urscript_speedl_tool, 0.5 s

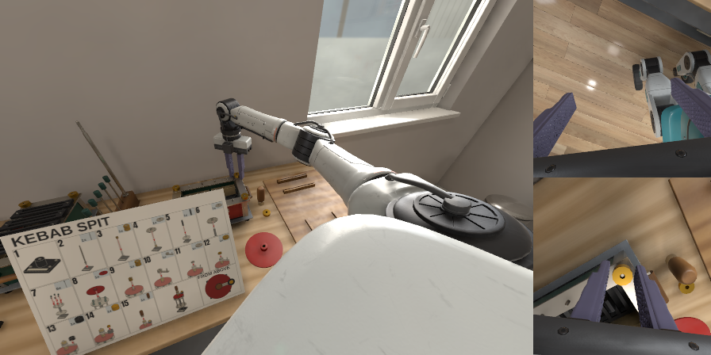R -121 433 580, 0 100 0, 95 0 -32, 33. L -312 196 -197, 0 100 0, 61 0 79, 128. Base. Head -52 38. Camera 561, 0 61 79, 100 0 0

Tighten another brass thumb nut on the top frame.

speedl(in_tool([0.000, 0.000, 0.000, 0.00, 0.00, -2.11]), a=5) # right
rq_move(189) # right
speedl(in_tool([0.000, 0.000, 0.000, 0.00, 0.00, 0.00]), a=5) # left
rq_move(0) # left
set_base([0.000, 0.000, 0.000])
set_head([0.00, 0.00])
